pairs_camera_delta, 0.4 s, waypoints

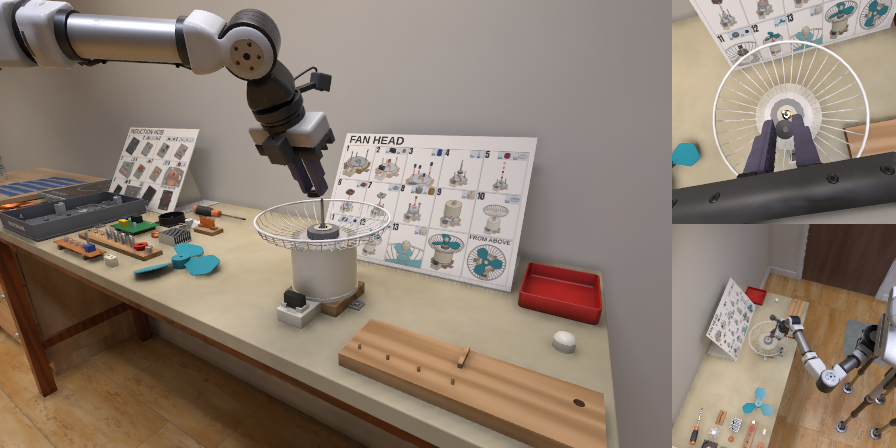R -36 -62 585, 29 68 68, 85 15 -51, 19. Base. Camera 1140, -3 -95 -32

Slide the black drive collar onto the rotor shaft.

position x=+10 y=-3 z=+15 rotation rx=+0.1 ry=-0.2 rz=+0.0 grip=-19 | base forward=+0 left=+0 turn_left=+0.0
